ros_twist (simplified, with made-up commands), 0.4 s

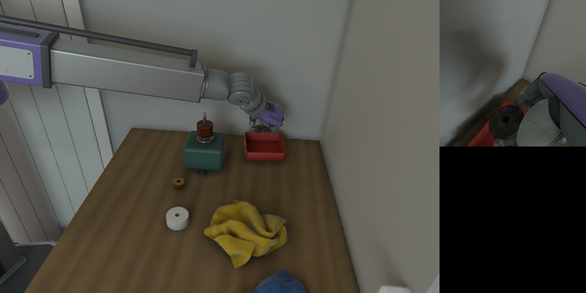R 711 582 839, -24 34 -91, 82 57 0, 24, tips 15 15 122, 15 75 123, 7 32 70, -8 29 64, -17 31 56. Camera 938 -260 1353, -34 75 -57, 91 42 1

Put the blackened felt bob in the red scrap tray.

twist: {linear: {x: 0.003, y: -0.001, z: -0.090}, angular: {x: 0.00, y: 0.00, z: 0.00}}
gripper: {position: 0.009}
thumb: {thumb_x: 0.000, thumb_y: 0.000, thumb_z: 0.000}
index: {index_x: 0.000, index_y: 0.000, index_z: 0.000}
middle: {middle_x: 0.000, middle_y: 0.000, middle_z: 0.000}
ring: {ring_x: 0.000, ring_y: 0.000, ring_z: 0.000}
little: {little_x: 0.000, little_y: 0.000, little_z: 0.000}
